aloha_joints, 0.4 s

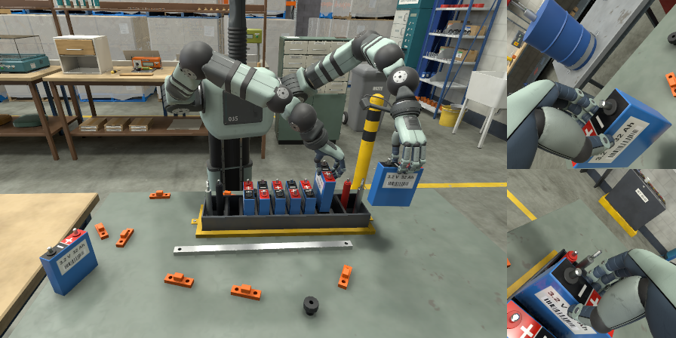R joints 124 -3 54 81 12 -31 -52, 465 157 176, -13 2 -99, 23 97 -1, 24, tips 13 21 104, 18 57 105, 4 57 105, -10 57 102. L joints 138 35 42 82 43 -20 -51, 616 252 258, 0 0 -100, -97 25 -1, 24, tips 12 -22 104, 19 -58 105, 3 -59 106, -10 -59 102. Torso joints 785. Base. Camera 1097 -266 572, -84 27 -47, 30 95 2
[2.410, 0.613, 0.738, 1.438, 0.753, -0.349, -0.892, 0.29, 0.012, -0.022, 0.104, 0.019, -0.058, 0.105, 0.003, -0.059, 0.106, -0.010, -0.059, 0.102, 2.168, -0.060, 0.936, 1.419, 0.201, -0.542, -0.908, 0.30, 0.013, 0.021, 0.104, 0.018, 0.057, 0.105, 0.004, 0.057, 0.105, -0.010, 0.057, 0.102, 0.785, 0.000, 0.000, 0.000]

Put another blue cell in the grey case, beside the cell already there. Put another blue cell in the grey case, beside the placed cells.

[2.417, 0.615, 0.739, 1.442, 0.757, -0.349, -0.891, 0.10, 0.015, -0.058, 0.087, 0.017, -0.036, 0.097, 0.003, -0.045, 0.100, -0.010, -0.054, 0.101, 2.140, -0.061, 0.918, 1.407, 0.181, -0.534, -0.931, 0.11, 0.015, 0.057, 0.087, 0.017, 0.036, 0.097, 0.004, 0.046, 0.101, -0.010, 0.050, 0.100, 0.785, 0.000, 0.000, 0.000]
